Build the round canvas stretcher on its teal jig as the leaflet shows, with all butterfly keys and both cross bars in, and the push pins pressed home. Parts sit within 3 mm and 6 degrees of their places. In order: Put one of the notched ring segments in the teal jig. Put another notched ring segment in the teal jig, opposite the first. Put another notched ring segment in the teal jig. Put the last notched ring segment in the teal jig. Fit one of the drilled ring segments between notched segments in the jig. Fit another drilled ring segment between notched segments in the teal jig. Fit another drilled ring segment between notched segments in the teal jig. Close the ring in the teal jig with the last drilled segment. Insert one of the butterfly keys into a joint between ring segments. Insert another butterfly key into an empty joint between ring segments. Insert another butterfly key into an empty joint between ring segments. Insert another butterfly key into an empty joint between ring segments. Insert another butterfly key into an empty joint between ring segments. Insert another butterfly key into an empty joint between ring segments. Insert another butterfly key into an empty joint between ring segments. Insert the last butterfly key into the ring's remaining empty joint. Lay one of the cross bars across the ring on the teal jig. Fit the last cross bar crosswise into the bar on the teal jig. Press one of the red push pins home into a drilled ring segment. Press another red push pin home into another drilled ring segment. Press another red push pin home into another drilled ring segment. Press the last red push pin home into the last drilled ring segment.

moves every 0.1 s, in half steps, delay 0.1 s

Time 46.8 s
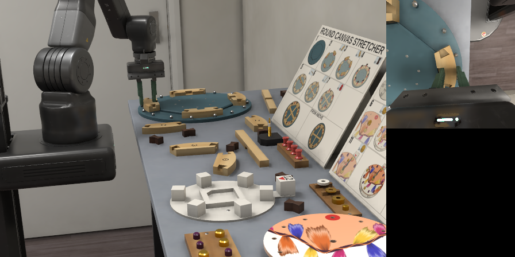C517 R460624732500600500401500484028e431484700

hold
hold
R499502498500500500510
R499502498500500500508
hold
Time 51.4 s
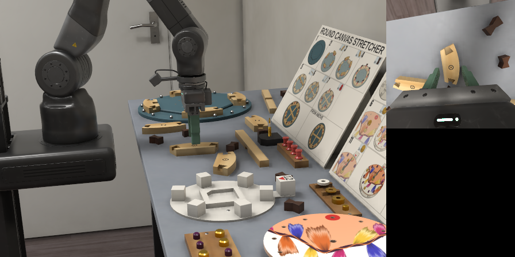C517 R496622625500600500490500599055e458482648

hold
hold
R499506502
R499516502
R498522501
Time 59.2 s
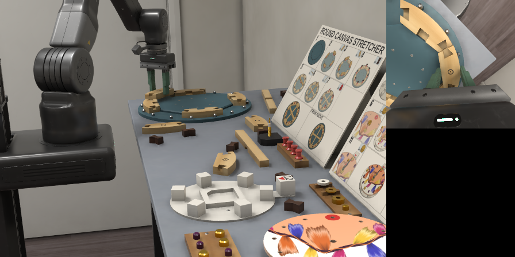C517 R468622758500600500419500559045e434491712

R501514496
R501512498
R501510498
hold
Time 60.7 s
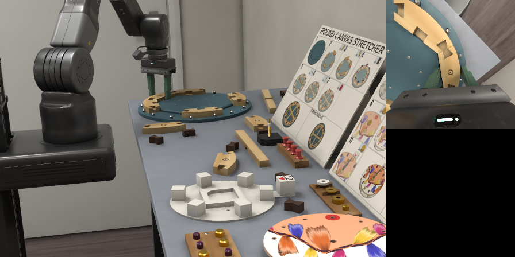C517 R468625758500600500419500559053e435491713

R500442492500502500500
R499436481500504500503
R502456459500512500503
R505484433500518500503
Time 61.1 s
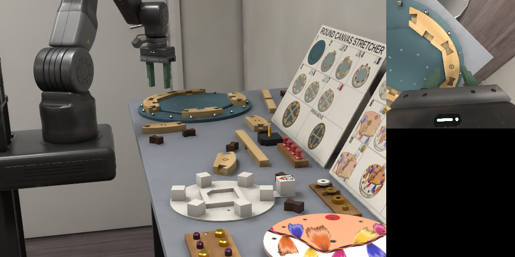C517 R468614756500600500420500560053e433486705

R507498412500524500503
R507498400500528500503
R508498396500528500500
R508500396500528500500
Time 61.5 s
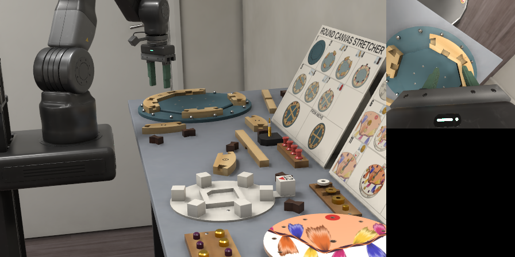C517 R470612735500600500434500575056e432480691

R508500396500528500500
R506498395498528499500
R506498393498528499500
R508500394500528500500
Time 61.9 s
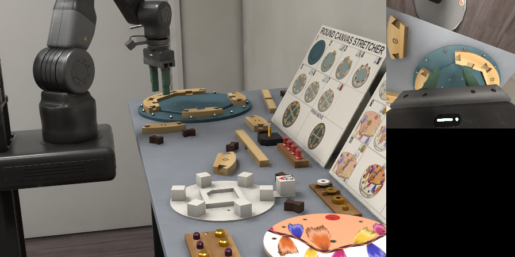C517 R472612712500600500452500588056e431476679

R508500396500528500500
R508500396498528499500
R509500400498528499500
R508502409498526499500
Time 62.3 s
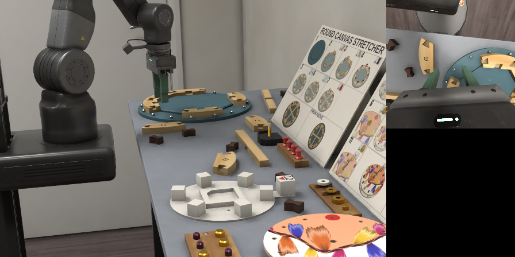C517 R473612692500600501469499595056e430475671

R506512431498520499500
R503524455498512499500
R503536476
R502538492498502499500
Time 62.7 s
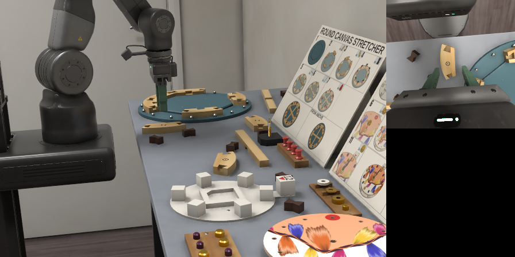C517 R474616676500600501485499599056e435475669

R501530498
R500518500
hold
hold
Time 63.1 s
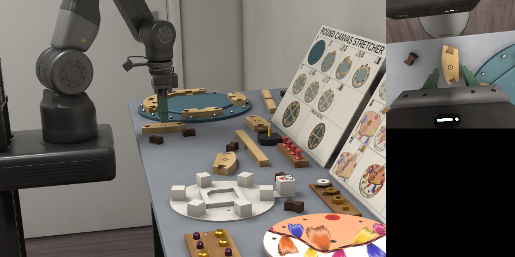C517 R475622675500600500486500599056e441477672

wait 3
R500500500
hold
hold
R500508500
R501518498
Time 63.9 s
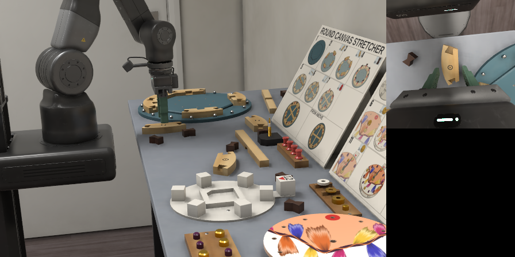C517 R475622675500600500486500599056e441477673

R499522498
R499522498
R498516499
R500510500
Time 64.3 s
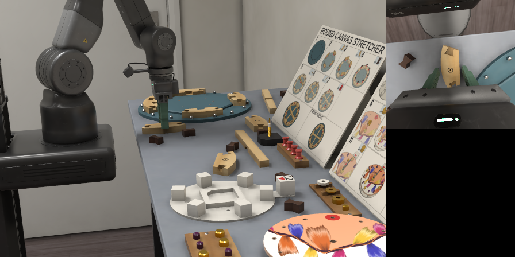C517 R475627675500600500486500599056e448480677

hold
hold
R498498499500500500460
R498500499500500500460
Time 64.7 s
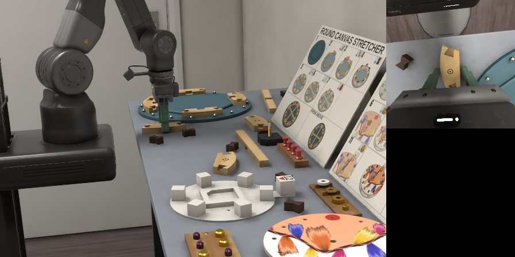C517 R475628675500600500486500599056e448480678

R501500498500500500460
hold
hold
R498500499500500500490
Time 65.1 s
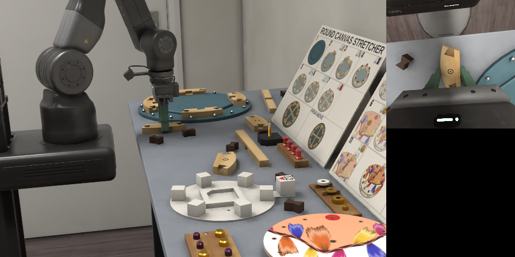C517 R475628675500600500486500599045e449480677

R498500499500500500490
R498498499500500500490
hold
hold
hold
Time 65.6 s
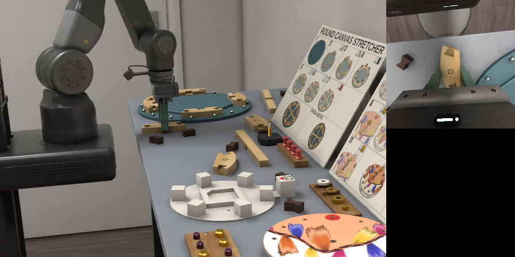C517 R475628675500600500486500599045e448480677

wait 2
R500482500
R500460500
R499432504500502500500
R499418510500508500500
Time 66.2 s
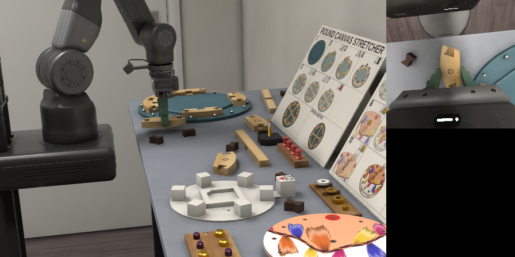C517 R475619676500600500486500599045e437476670

R499438531500522500500
R502470557500536500500
R505490581500550500500
R505496595502560501500
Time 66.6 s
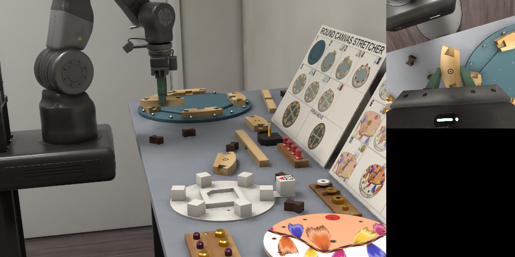C517 R475610685500600499507501600045e428474666

R503500597502564501500
R502504592502560501500
R502512571502546501500
R501522546502530501500
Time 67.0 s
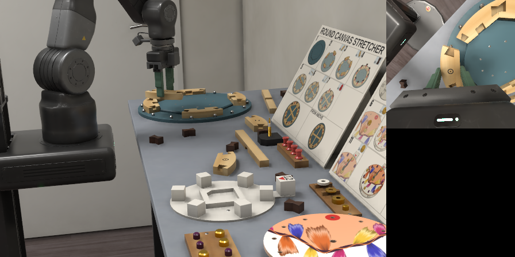C517 R476611705500600499550501587045e431476676

R501532523502516499500
R500538506
R500530500
R501516498
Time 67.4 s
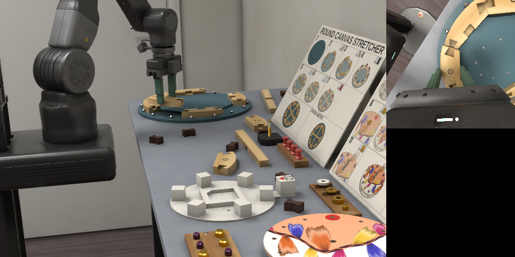C517 R476618710500600500559500581045e437479686

R499506498
hold
hold
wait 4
R499502496
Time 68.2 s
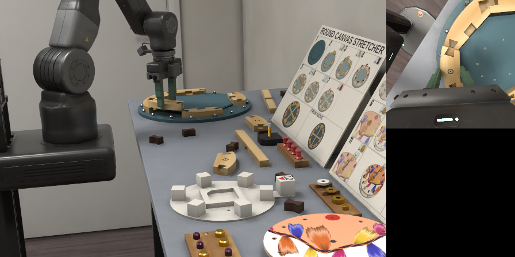C517 R476619710500600500559500581045e438480686

R499506496
R499508496499502502500
R499508498
R500510500500500500500
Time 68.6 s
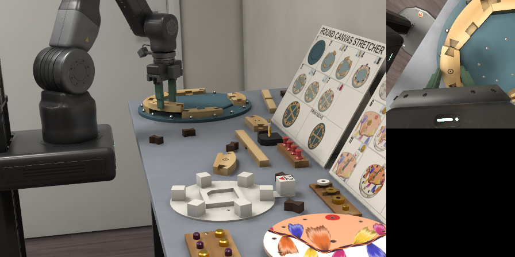C517 R476621709500600500559500581045e439480687

R500510500
R500512500
R500514500
R501512498
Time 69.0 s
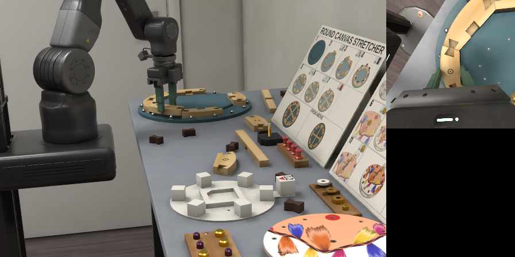C517 R476624710500600500559500581045e441482691

R501508498
R500506500
hold
hold
R501502498502500501510
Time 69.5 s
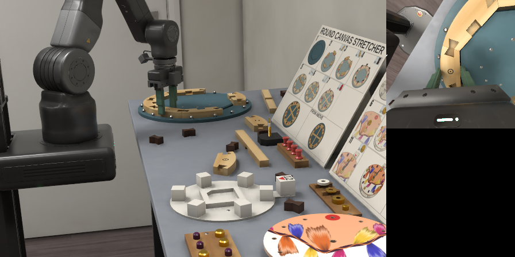C517 R476625710500600500559501581045e442483692

R501502498502500501508
hold
hold
hold
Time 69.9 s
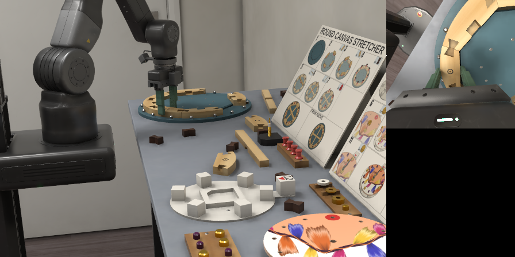C517 R476625710500600500559500581055e442483692

hold
hold
hold
R498480499
R499460498
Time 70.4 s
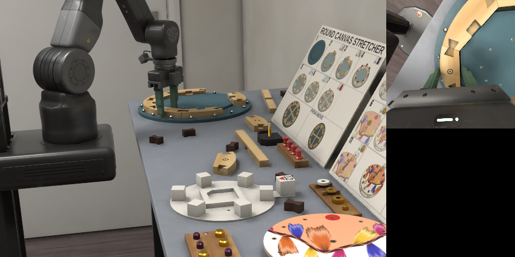C517 R476625710500600500559500581053e442483692

R501442490500496500500
R506438481500490500503
R512458458500480500500
R522484433498468499500
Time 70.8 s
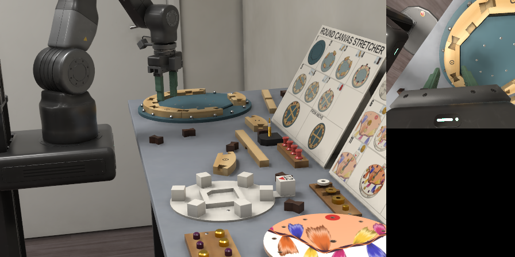C517 R477612705500600501552500585056e434477678

R529498415498456499500
R531500403500450500500
R532500399500450500500
R533500397499448498500
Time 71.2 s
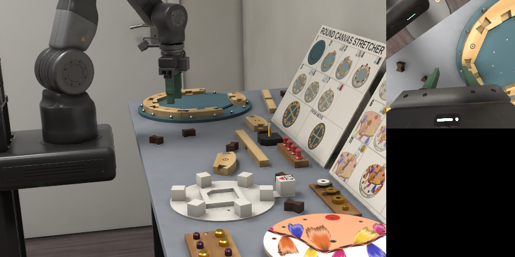C517 R483612687499600501523499597056e435476672

R533500397499448498500
R533500397498448499500
R532500399498448499500
R532500399498448499500
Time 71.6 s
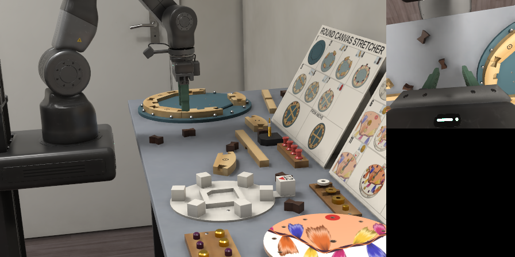C517 R491612662500600501479499598056e441476663

R533500397498448499500
R534502398498448499500
R534502398498448499500
R533500397498448499500
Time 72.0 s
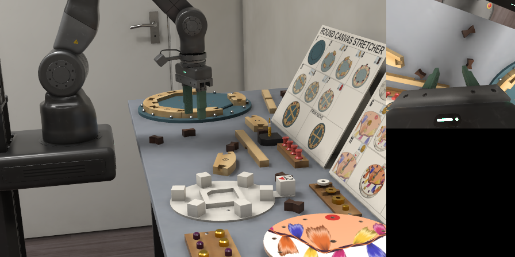C517 R499612640500600501443499582056e448478655

R533500397496448499500
R532500399496448499500
R534500399498448499500
R534500399498448499500
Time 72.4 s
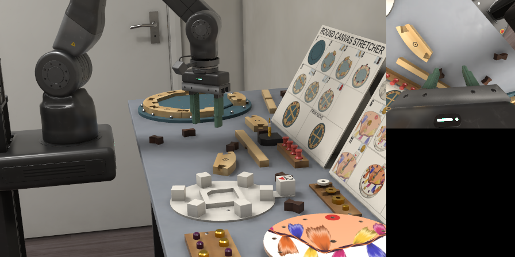C517 R506612617500600501415499553056e456481645

R531500403498450499500
R529502410498454499500
R523512430498464499500
R514524454500476500500
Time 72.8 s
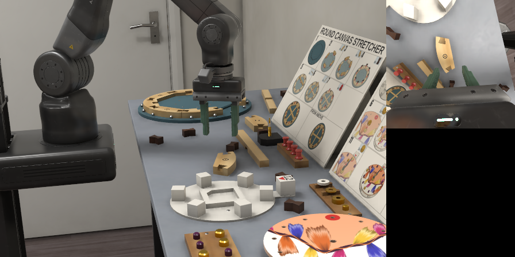C517 R512613599500600500403500524056e461485637

R506534479500488500500
R502538494498496499500
R500530500
R499518502
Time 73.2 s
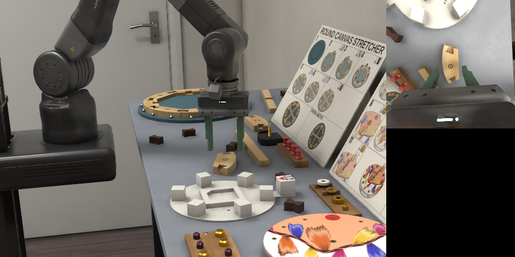C517 R514620595499600500401499516056e468490632

hold
hold
R498498501
hold
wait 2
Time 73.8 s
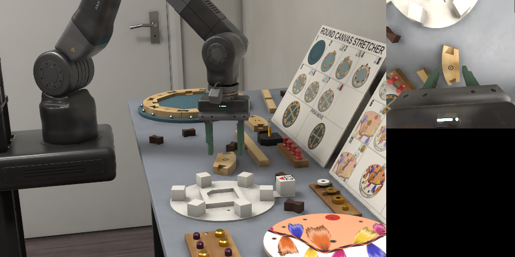C517 R514622595500600500401500516056e470491631

R497498503
hold
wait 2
R497506503
R497514503
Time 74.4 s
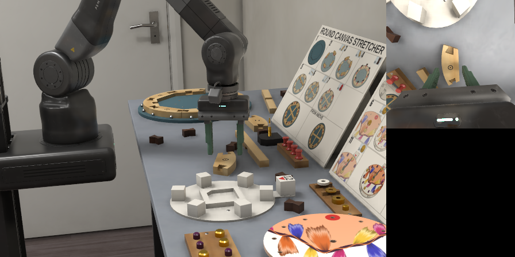C517 R514622595500600500401500516056e470491632

R498520501
R498520501
R498514501
R498508501
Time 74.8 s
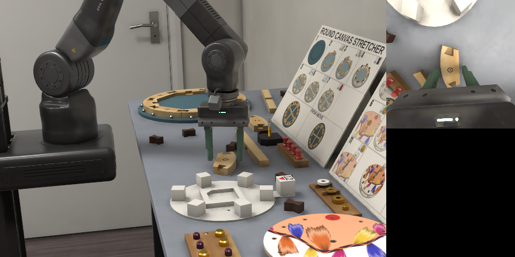C517 R513626595500600500401500516056e472492631

hold
hold
R499498502501500498460
R499498502501500498460
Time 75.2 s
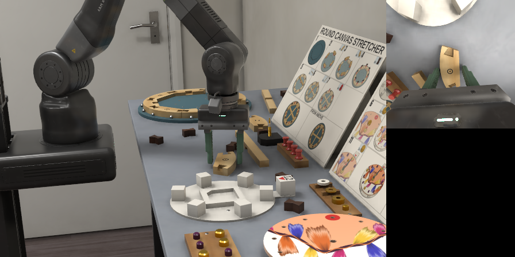C517 R513627595500600500401500516056e473493630

R498498501500500500460
hold
hold
R498500501498498499490
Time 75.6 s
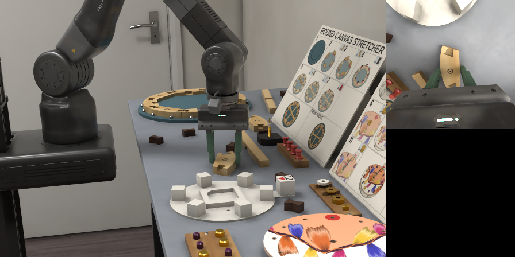C517 R513627595500600500401500516045e473493630

R498500501498498499490
R498500501500500500490
hold
hold
hold
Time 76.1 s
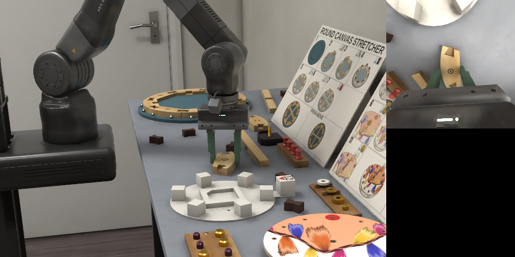C517 R513627595500600500401500516045e473493630

hold
R498480501
R499456504
R498430508
R500416515500502500500
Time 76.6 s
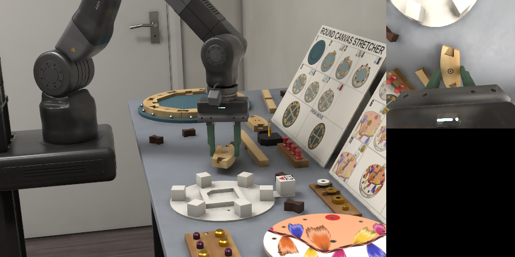C517 R513619596500600500401500516045e467489633

R503436538500504500500
R504470566500508500500
R505490589500510500500
R507496602500510500500
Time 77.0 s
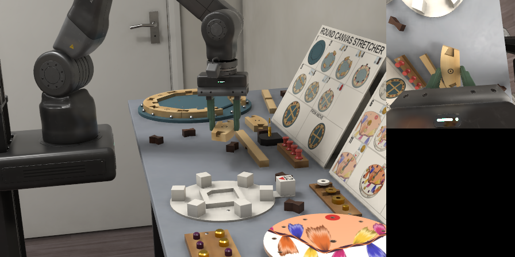C517 R514610606500600500402500520045e461484639

R508498609500512500500
R509498609502512499500
R508500609502512499500
R508500609502512501500
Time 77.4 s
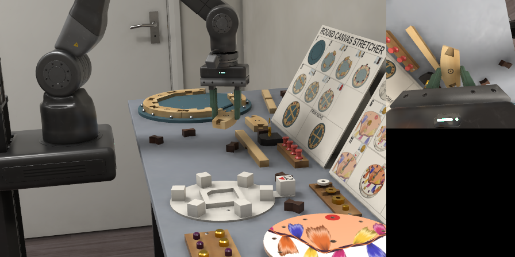C517 R517610633500600500405500530045e458482653

R507498611502512501500
R508498609500512500500
R508500609500512500500
R509500609502512499500
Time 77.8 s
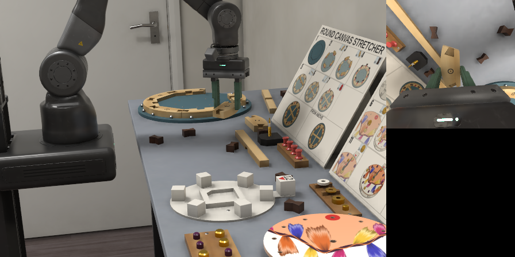C517 R518610657500600499408500539045e458482663

R509498609502512499500
R508498607502512501500
R508500607502512501500
R509500609502512501500
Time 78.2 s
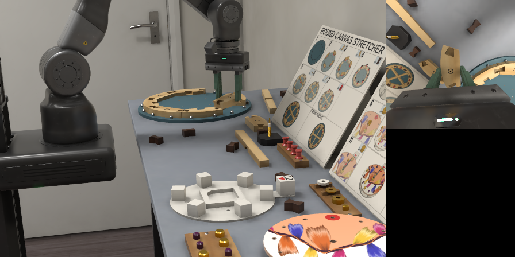C517 R520610681500600499412500547045e458483673

R509498609502512501500
R508500607502512499500
R509500605501512498500
R508502598500510500500
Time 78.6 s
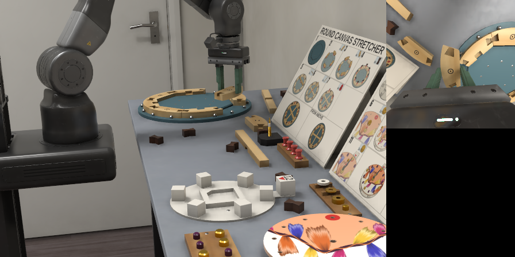C517 R523610705500600499417501555045e459487684

R506510577502508501500
R504520549502506501500
R501530523
R500536508
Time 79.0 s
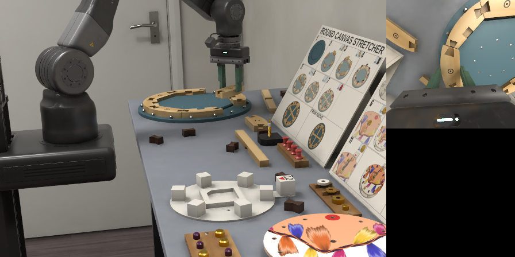C517 R524613717500600499419500559045e462490691

R498530499
R499516498
R497506497
hold
